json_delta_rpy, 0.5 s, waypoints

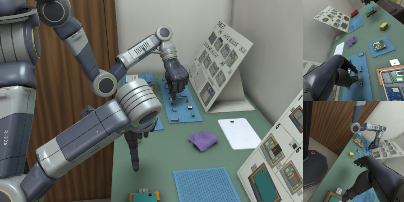R 318 -186 115, 0 9 -100, 3 100 9, 96, tips 15 -12 123, 21 106 124, 4 106 125, -13 107 122, -28 104 102. L 474 243 54, 0 0 -100, -37 93 0, 0, tips 14 -36 125, 22 -57 127, 7 -44 64, -10 -41 57, -21 -40 52. Base. Camera 324 -816 559, 5 90 -44, 100 -7 -3

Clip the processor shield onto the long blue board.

{"right": {"position": {"x": 0.1, "y": 1.1, "z": 0.0}, "thumb": {"thumb_x": -0.1, "thumb_y": 0.3, "thumb_z": 0.1}, "index": {"index_x": 0.0, "index_y": -0.1, "index_z": 0.0}, "middle": {"middle_x": 0.0, "middle_y": 0.0, "middle_z": -0.1}, "ring": {"ring_x": 0.0, "ring_y": -0.1, "ring_z": 0.0}}, "left": {"position": {"x": -43.5, "y": 47.1, "z": 3.0}, "rotation": {"roll": 0.1, "pitch": -0.2, "yaw": -9.3}, "thumb": {"thumb_x": 2.4, "thumb_y": -20.5, "thumb_z": -7.6}, "index": {"index_x": -2.8, "index_y": 19.4, "index_z": -8.2}, "middle": {"middle_x": 0.0, "middle_y": -1.0, "middle_z": -1.0}, "ring": {"ring_x": -0.8, "ring_y": -0.6, "ring_z": -1.3}, "little": {"little_x": 0.3, "little_y": -0.2, "little_z": 0.0}}, "base": {"forward": -0.1, "left": 0.2, "turn_left": 0.0}}
